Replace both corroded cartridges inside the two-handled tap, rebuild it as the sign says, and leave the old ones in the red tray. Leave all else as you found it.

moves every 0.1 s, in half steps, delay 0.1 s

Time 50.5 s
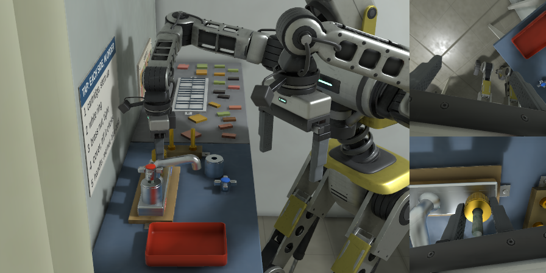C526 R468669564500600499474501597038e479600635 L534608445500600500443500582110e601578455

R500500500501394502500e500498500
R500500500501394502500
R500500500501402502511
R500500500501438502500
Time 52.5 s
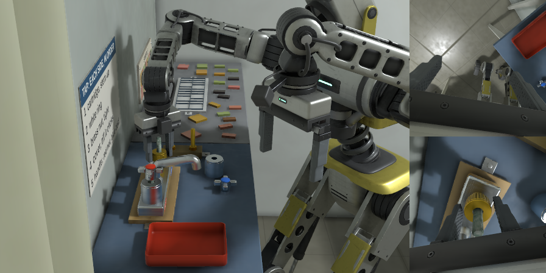C526 R468668564500600500588500547049e479599634 L534608445500600500443500582110e601578455

R500500500500608500500e501492497
R500500500500608500500
R500500500500610500500
R500500500500610500500
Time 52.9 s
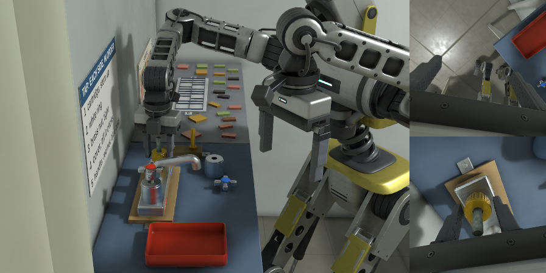C526 R468668564500600500594500467049e479598634 L534608445500600500443500582110e601578455

R500500500500610500500e501490497
R500500500500610500500
R500500500500610500500
R500502500500610500500
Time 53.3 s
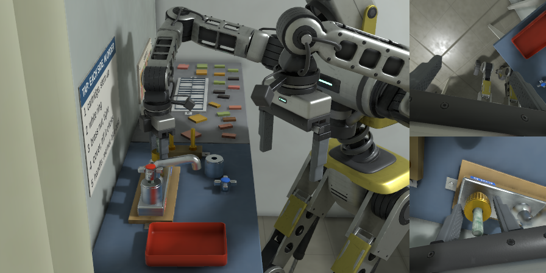C526 R468668564500600500539500408049e479597634 L534608445500600500443500582110e601578455

R500500500500610500500e502492499
R500500500500610500500
R500498500500608500500
R500500500500608500500
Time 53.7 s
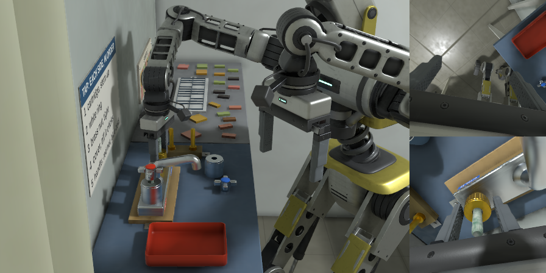C526 R468669564500600500458500409049e479596633 L534608445500600500443500582110e601578455

R500500500500610500500e502490499
R500500500500610500500
R500500500501602502500
R500500500500564500500
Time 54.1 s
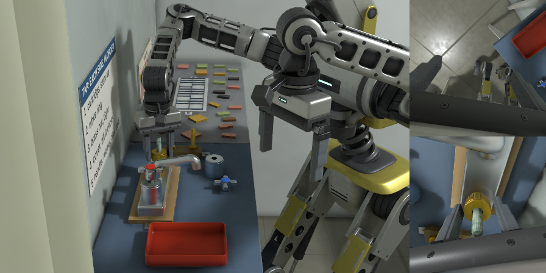C526 R468668564500600500405500469049e479595633 L534608445500600500443500582110e601578455

R500500500500522500500
hold
R500500500500500500460
R500500500500500500460
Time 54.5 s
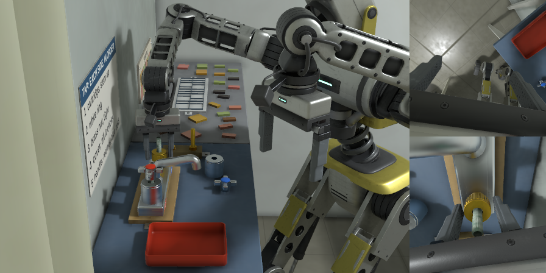C526 R468669564500600500401500488049e479595633 L534608445500600500443500582110e601578455

R500500500500500500460
R500500500500498500490
R500500500500500500490
R500500500500500500490
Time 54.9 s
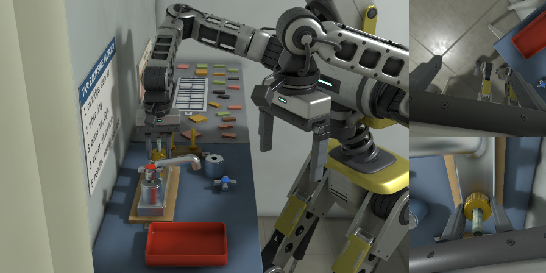C526 R468669564500600500401500488038e479595633 L534608445500600500443500582110e601578455

hold
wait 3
R500500500500454500500
R500500500500408500500e500500500
R500500500500392500500
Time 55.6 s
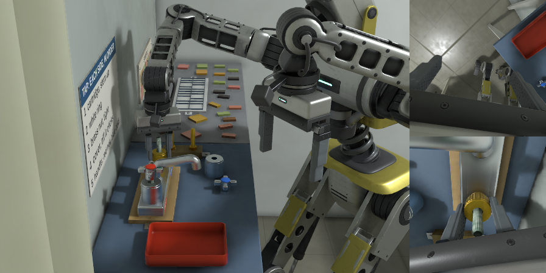C526 R468668564500600500407500464038e479595633 L534608445500600500443500582110e601578455

R500500500500390500500
R500500500500390500500
R500500500500390500500e500502500
R500500500500390500500
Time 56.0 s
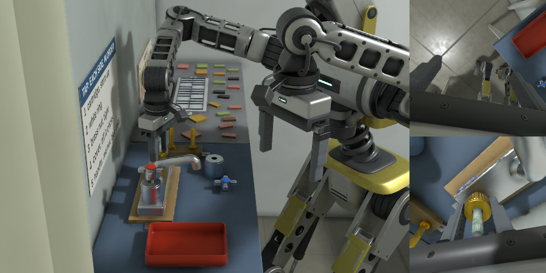C526 R468668564500600500463500407038e479596633 L534608445500600500443500582110e601578455

R500500500500390500500
R500500500500390500500
R500500500502390499500e499500498
R500500500502390499500
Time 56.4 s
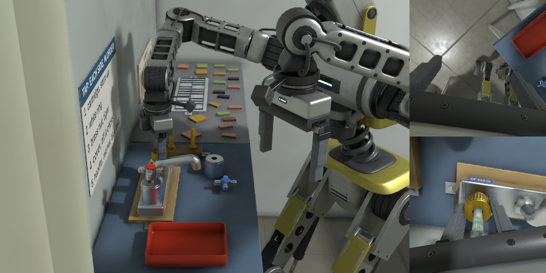C526 R468668564500600500544500410038e479597634 L534608445500600500443500582110e601578455

R500500500500390500500
R500500500501392502500
R500500500501392502500
R500500500501390502500e500498500
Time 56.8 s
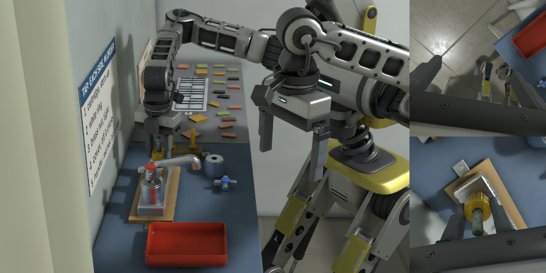C526 R468668564500600500596500472038e479598634 L534608445500600500443500582110e601578455

R500500500501390502500
R500500500501390502500
R500500500501390502500
R500500500501390502500e500500500
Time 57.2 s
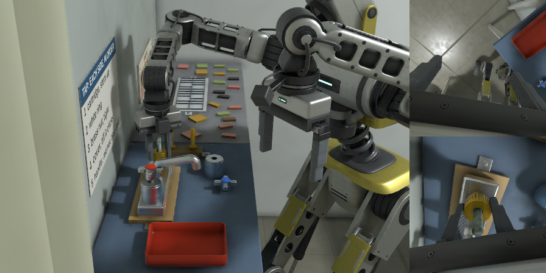C526 R468668564500600500585500552038e479599634 L534608445500600500443500582110e601578455

R500500500501390502500
R500500500501390502500
R500500500501390502500
R500500500501390502500e500500500
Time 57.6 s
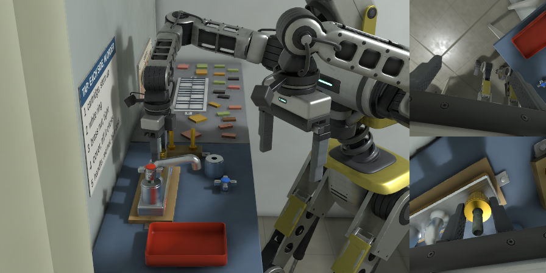C526 R468668564500600500519500598038e479600634 L534608445500600500443500582110e601578455

R500500500500390500500
R500500500500390500500
R500500500500390500500e500500500
R500500500500390500500
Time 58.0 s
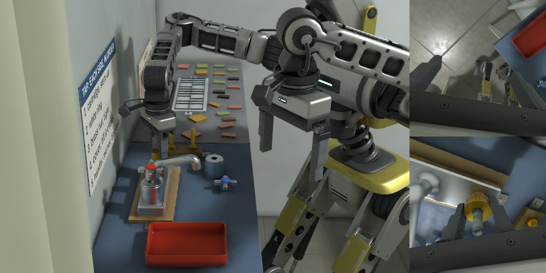C526 R468668564500600500440500580038e479601635 L534608445500600500443500582110e601578455

R500500500500398500511
R500500500500436500500
hold
hold
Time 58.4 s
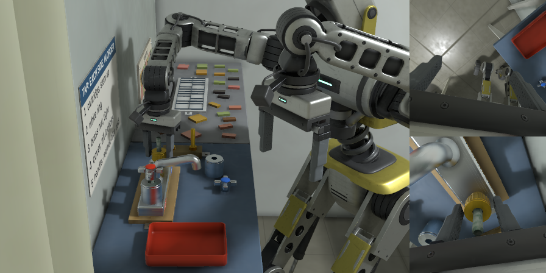C526 R468668564500600500405500532049e479601635 L534608445500600500443500582110e601578455

R500500500500508500500
R500500500500546500500
R500500500500588500500e501490497
R500500500500606500500
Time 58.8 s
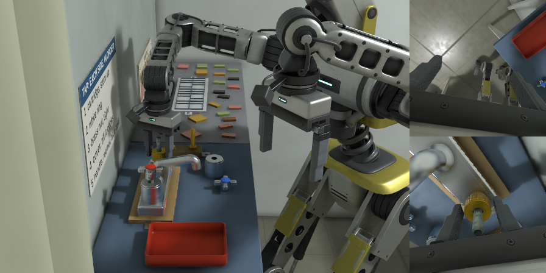C526 R468668564500600500416500554049e479602635 L534608445500600500443500582110e601578455

R499500498498610501500
R500500500500610500500
R500500500500610500500
R500500500500610500500e501492497
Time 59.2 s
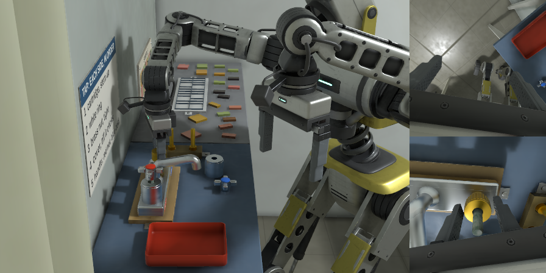C526 R468668564500600500483500598049e479601634 L534608445500600500443500582110e601578455

R500500500500610500500
R500500500500610500500
R500500500500608500500
R500500500500608500500e501492497
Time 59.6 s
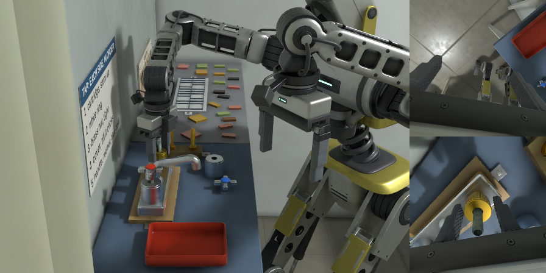C526 R468668564500600500561500579049e479600634 L534608445500600500443500582110e601578455

R500500500498610501500
R500498500499610503500
R500500500500610500500
R500500500500610500500e501492497
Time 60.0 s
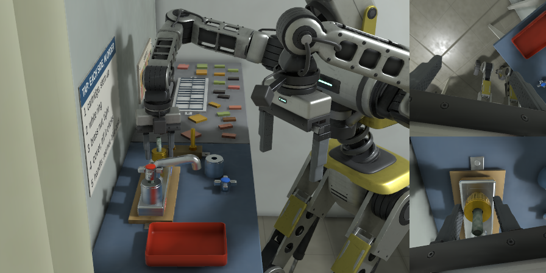C526 R468668564500600500600500508049e479599634 L534608445500600500443500582110e601578455

R500500500500610500500
R500500500500610500500
R500500500500610500500
R500500500500610500500e501492497
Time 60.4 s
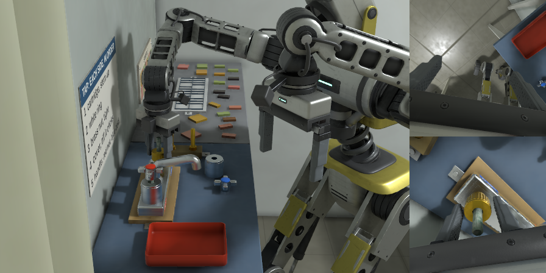C526 R468668564500600500573500431049e479598634 L534608445500600500443500582110e601578455

R500500500500608500500
R500500500500608500500
R500500500500610500500
R500500500500610500500e502490499
